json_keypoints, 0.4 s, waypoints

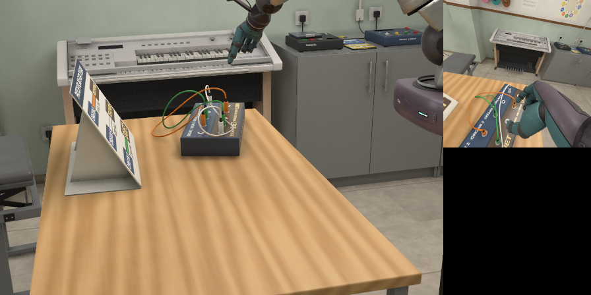R 477 -469 259, 45 -10 -89, -21 -98 0, 28, tips 15 17 125, 15 76 125, 6 44 74, -10 40 66, -22 39 59. Base. Camera 872 1288 615, -19 -92 -34, -98 21 -3
{"arm": {"points": [423.7, -456.9, 365.6, 482.2, -445.1, 258.8, 472.2, -492.0, 258.9], "thumb": [15.1, 17.0, 124.6], "index": [14.9, 76.3, 125.1], "middle": [6.4, 43.6, 74.2], "ring": [-10.1, 40.1, 65.8], "little": [-21.7, 38.5, 59.1]}, "base": [0.0, 0.0, 0.000]}

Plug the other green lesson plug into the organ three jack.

{"arm": {"points": [402.0, -433.0, 392.4, 460.3, -420.6, 285.5, 450.2, -467.8, 285.5], "thumb": [14.7, 16.4, 123.9], "index": [14.9, 76.2, 125.1], "middle": [6.4, 43.6, 74.3], "ring": [-10.1, 40.0, 65.8], "little": [-21.2, 38.6, 58.6]}, "base": [0.4, -0.3, 0.000]}
